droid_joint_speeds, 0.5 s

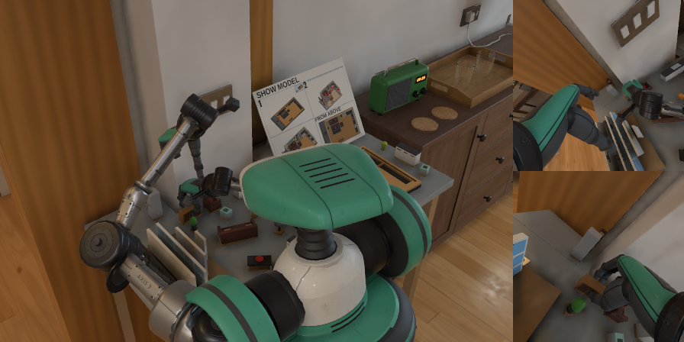R joints 61 27 -54 89 22 -67 45, 661 -86 45, 20 2 -98, 98 9 20, 17, tips 15 30 124, 24 62 126, 7 62 125, -10 40 63, -21 39 57. L joints 103 15 -58 95 56 -111 64, 520 -11 325, 0 0 -100, -100 0 0, 96, tips 15 12 123, 24 -105 124, 6 -106 125, -10 -40 66, -21 -39 60. Torso joints 201. Base. Camera -402 514 1070, 63 -51 -59, -64 -77 -1

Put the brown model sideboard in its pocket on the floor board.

[0.12, 0.01, 0.03, 0.06, 0.10, -0.14, -0.04, 0.97, 0.000, 0.000, 0.000, 0.000, 0.000, 0.000, -0.001, -0.003, 0.000, 0.000, 0.000, -0.007, -0.001, 0.001, -0.005, 0.00, 0.00, 0.00, 0.00, 0.00, 0.00, 0.00, 0.00, 0.000, 0.000, 0.000, 0.000, 0.000, 0.000, 0.000, 0.000, 0.000, 0.000, 0.000, 0.000, 0.000, 0.000, 0.000, 0.000, 0.000, 0.000, 0.000]
